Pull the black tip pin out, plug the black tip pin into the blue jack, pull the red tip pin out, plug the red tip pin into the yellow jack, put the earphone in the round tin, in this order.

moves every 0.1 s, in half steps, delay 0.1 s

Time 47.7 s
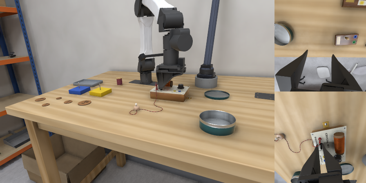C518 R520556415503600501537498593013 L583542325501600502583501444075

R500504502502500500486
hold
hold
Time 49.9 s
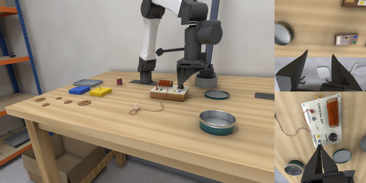C518 R538552407503600503536496593003 L583542325501600502583501444075

hold
R496506496498500498500
R491510495
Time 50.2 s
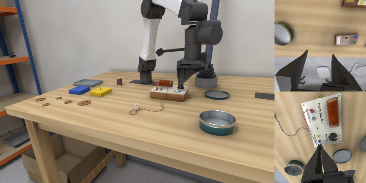C518 R538552407503600503536496593003 L583542325501600502583501444075

R494512497
R496508496
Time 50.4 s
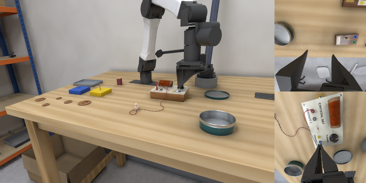C518 R537553406504600502536497593003 L583542325501600502583501444075

R498508498
R498508500
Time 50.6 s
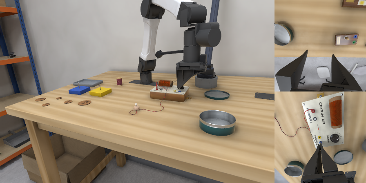C518 R537553406504600502536497593003 L583542325501600502583501444075

R498506500
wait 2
R500506504
R501506506500502500500
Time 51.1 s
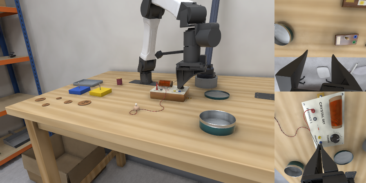C518 R537554406504600502536497593003 L583542325501600502583501444075

R499506508
R501508510
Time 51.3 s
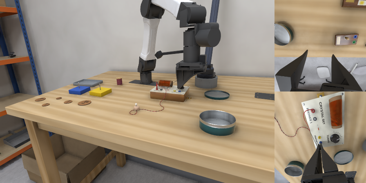C518 R537554406504600501536498593003 L583542325501600502583501444075

R501510510
R501512508
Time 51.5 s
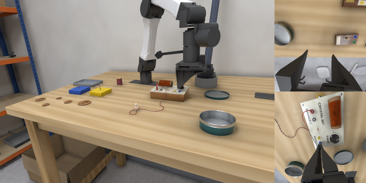C518 R537554407504600501537498593003 L583542325501600502583501444075

R498516504504500502500
R498520502506500501500
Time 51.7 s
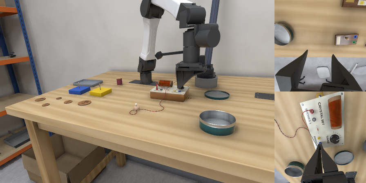C518 R537554407504600500537498593003 L583542325501600502583501444075

R496530502508500501500
R497538506508498503500
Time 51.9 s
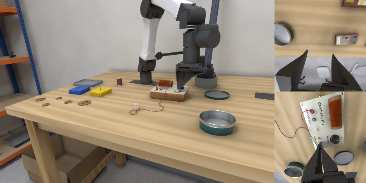C518 R537555406504600501537498593003 L583542325501600502583501444075

R497540508510500503500
R497540510
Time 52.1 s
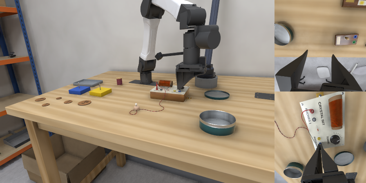C518 R537556406504600502536497593003 L583542325501600502583501444075

R497536510
hold
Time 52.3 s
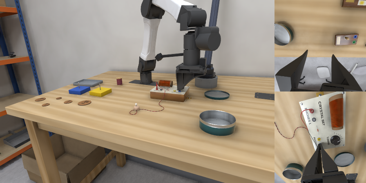C518 R537556407504600502536497593003 L583542325501600502583501444075

hold
R498518504504500502500
R500504500502500500510
R498502498
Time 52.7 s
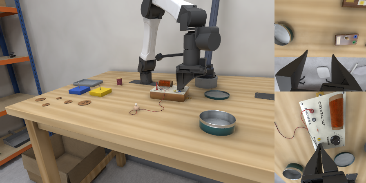C518 R537556407504600502536497593006 L583542325501600502583501444075

R502502498500500500500
hold
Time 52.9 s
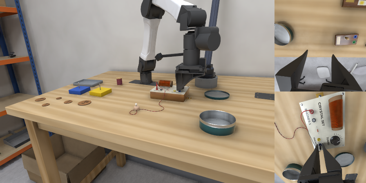C518 R537556407503600502536497593013 L583542325501600502583501444075

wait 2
R502484500
R500464502
R492444503498500496500
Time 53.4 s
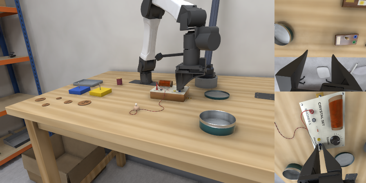C518 R537555407503600503536496593013 L583542325501600502583501444075

R483436506495500493500
R462452517488500483500
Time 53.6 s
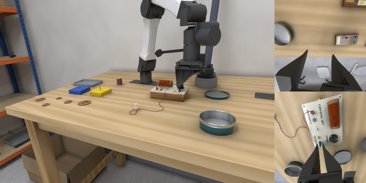C518 R536551407504600503536496593013 L583542325501600502583501444075

R441478527483500474500
R426496537483500472500
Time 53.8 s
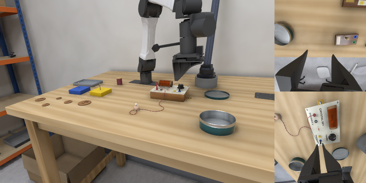C518 R533546408509600499536498593013 L583542325501600502583501444075

R428504537485500474500
R439506533487498475500
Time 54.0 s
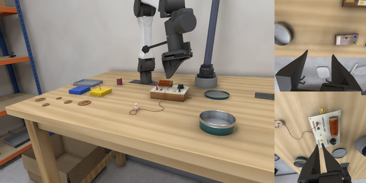C518 R526545412518598493536500593013 L583542325501600502583501444075

R455508527490498479500
R468510520492498485500
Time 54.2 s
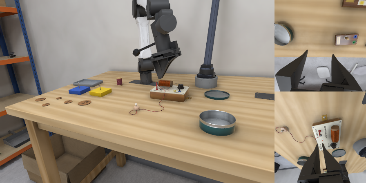C518 R519545415526596488536502593013 L583542325501600502583501444075

R478512515495500491500
R487510510495500495500
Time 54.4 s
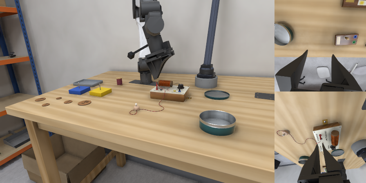C518 R516546417531594486536502593013 L583542325501600502583501444075

R495508505
hold
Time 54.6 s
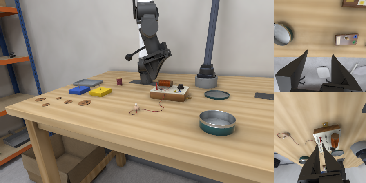C518 R514548418533593484536503593013 L583542325501600502583501444075

hold
hold
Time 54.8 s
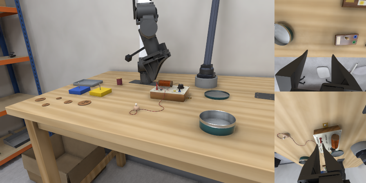C518 R514548418533593484536503593013 L583542325501600502583501444075

R506512499502500498500
R512524501
R514530498502500500500
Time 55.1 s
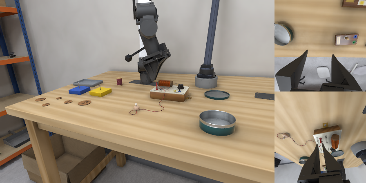C518 R514549418533593484536503593013 L583542325501600502583501444075

R514528498
R510526497
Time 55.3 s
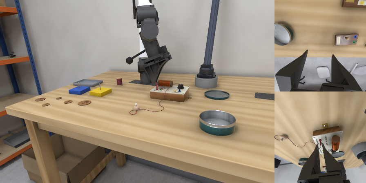C518 R515551418533593485536502593013 L583542325501600502583501444075

R506524499
R504518500
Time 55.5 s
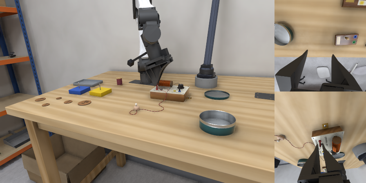C518 R516554417533593485536502593013 L583542325501600502583501444075

R504514498
hold
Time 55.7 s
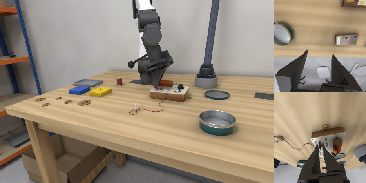C518 R517555417534593485536502593013 L583542325501600502583501444075

hold
hold
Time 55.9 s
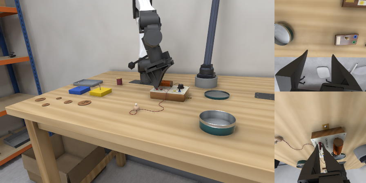C518 R517556417534593485536502593013 L583542325501600502583501444075

R500504502502502502487
hold
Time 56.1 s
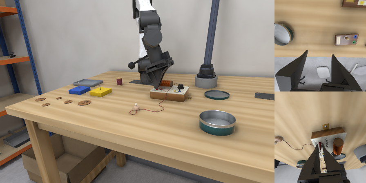C518 R517556417534593485536502593013 L583542325501600502583501444075

hold
hold
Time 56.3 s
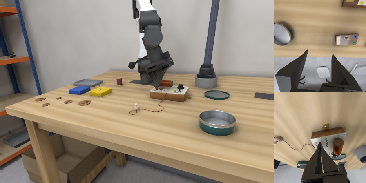C518 R517556417533593485536502593003 L583542325501600502583501444075

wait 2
R498486502
R500470502502500500500
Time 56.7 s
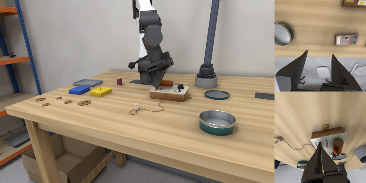C518 R517556417533593485536502593003 L583542325501600502583501444075

R504456502
R510454499
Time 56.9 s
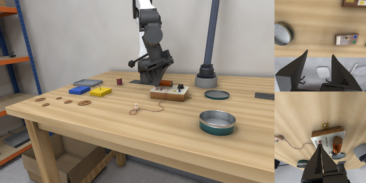C518 R517553417533593486536501593003 L583542325501600502583501444075

R532470482498500500500
R552490466
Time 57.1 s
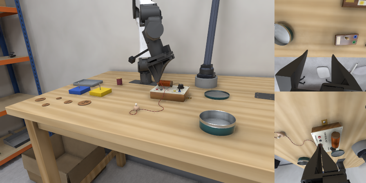C518 R519549416533593485536502593003 L583542325501600502583501444075

R562502463
R557508469
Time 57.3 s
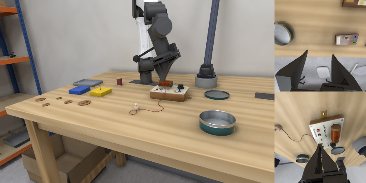C518 R525549412534593485536502593003 L583542325501600502583501444075

R546508477
R534508480
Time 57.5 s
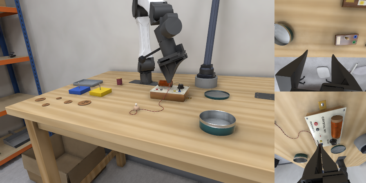C518 R530550410534593485536502593003 L583542325501600502583501444075

R523508487
R513506492
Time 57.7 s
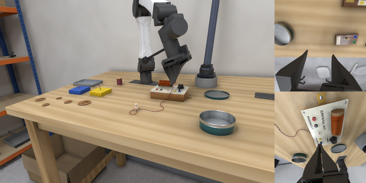C518 R533550409534593485536502593003 L583542325501600502583501444075

R505504495
hold
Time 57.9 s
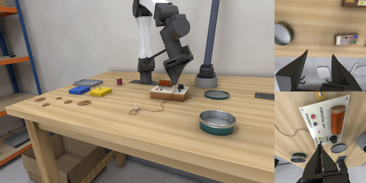C518 R534551408534593485536502593003 L583542325501600502583501444075

hold
hold
R500510500
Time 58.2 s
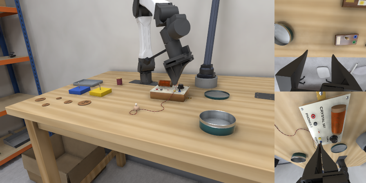C518 R534551408534593485536502593003 L583542325501600502583501444075

R500518504
R498520504502500502500
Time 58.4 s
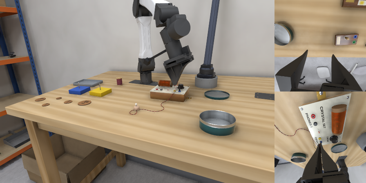C518 R534552408534593485536502593003 L583542325501600502583501444075

R498518502
R500514498
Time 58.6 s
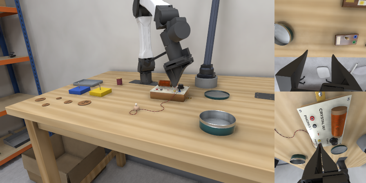C518 R534553409534593486536501593003 L583542325501600502583501444075

R500512500
hold
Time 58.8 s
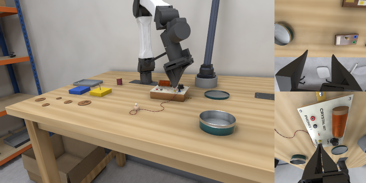C518 R534554408534593485536502593003 L583542325501600502583501444075

hold
hold
R498512504
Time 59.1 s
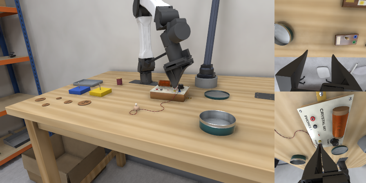C518 R534554408534593485536502593003 L583542325501600502583501444075

R497516506504500502500
R497522512506500503500
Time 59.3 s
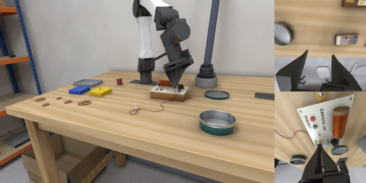C518 R534554408534593485536502593003 L583542325501600502583501444075

R496530517508500503500
R492538521513502505500
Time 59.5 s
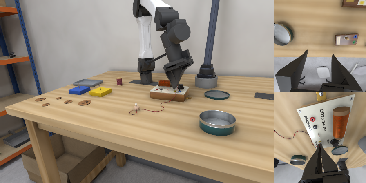C518 R534555408533593485536502593003 L583542325501600502583501444075

R491544527515500506500
R488544532517500508500
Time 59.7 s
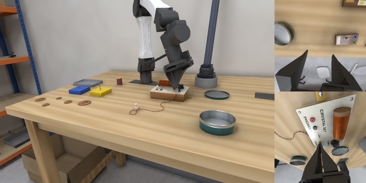C518 R534556408533593485537502593003 L583542325501600502583501444075

R488540536519500508500
hold
hold
R486542534
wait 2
R494524519511500505500
R497508506502500502510
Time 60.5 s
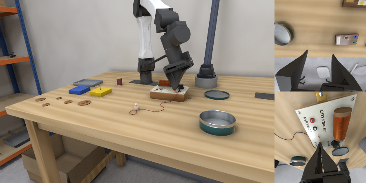C518 R534556408533593485537502593003 L583542325501600502583501444075

R496506502502500500500
R498506504
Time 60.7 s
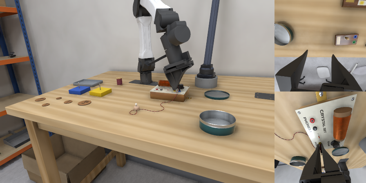C518 R534556408534593485537502593013 L583542325501600502583501444075

hold
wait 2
R498486504
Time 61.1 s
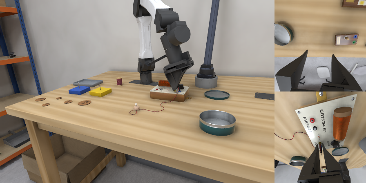C518 R534556408534593485537502593013 L583542325501600502583501444075

R494464503
R481442494500500498500
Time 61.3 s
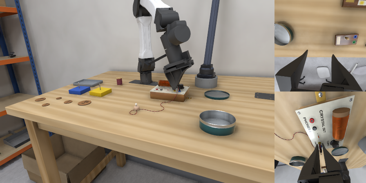C518 R534555409533593486537501593013 L583542325501600502583501444075

R468432484495500495507
R442452469493500493500
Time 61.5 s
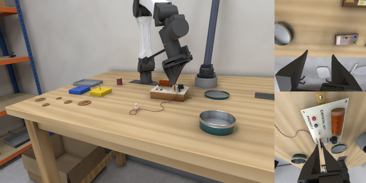C518 R531549408534593486537500593013 L583542325501600502583501444075

R420482457495500491500
R406502451495500489500
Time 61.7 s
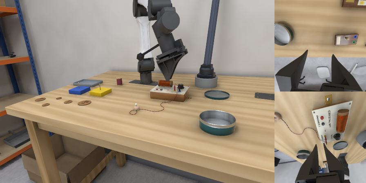C518 R525545404536592484537502593020 L583542325501600502583501444075

R403508445494500487500
R405510447492500487500
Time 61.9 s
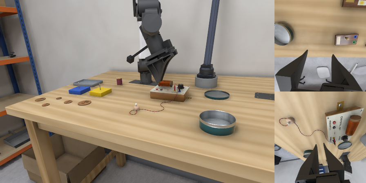C518 R515546399540590482537502593020 L583542325501600502583501444075

R408512450493500489500
R418522455493500491500
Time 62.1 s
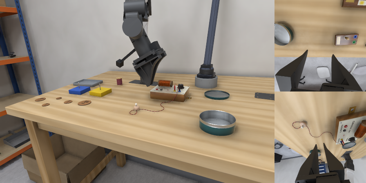C518 R506547394543588479537503593020 L583542325501600502583501444075

R435534461493500493500
R463540480
